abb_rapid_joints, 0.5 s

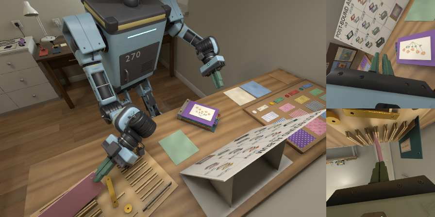R joints 48 6 0 95 -64 -99 56, 514 -478 136, 7 -93 -37, 99 9 -5, 1. L joints 62 40 -45 128 -151 72 -29, 531 126 184, 76 -36 -54, -62 -13 -78, 10. Torso joints 456. Base. Camera 803 -449 600, -55 47 -69, 67 74 -3
T_ROB_R: MoveAbsJ [47.7,6.0,-0.4,95.1,-63.6,-99.0,55.8], vmax, fine, tool0;
T_ROB_R: g_MoveTo 1.2;
T_ROB_L: MoveAbsJ [61.8,39.7,-44.5,127.9,-150.8,71.9,-29.0], vmax, fine, tool0;
T_ROB_L: g_MoveTo 10.5;
Set_torso [456.1];
Set_base [0.0,0.0,0.0];

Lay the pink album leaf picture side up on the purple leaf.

T_ROB_R: MoveAbsJ [36.6,-1.7,-15.1,113.8,-66.1,-98.3,23.8], vmax, fine, tool0;
T_ROB_R: g_MoveTo 0.0;
T_ROB_L: MoveAbsJ [61.7,39.8,-44.5,127.9,-150.7,71.9,-29.0], vmax, fine, tool0;
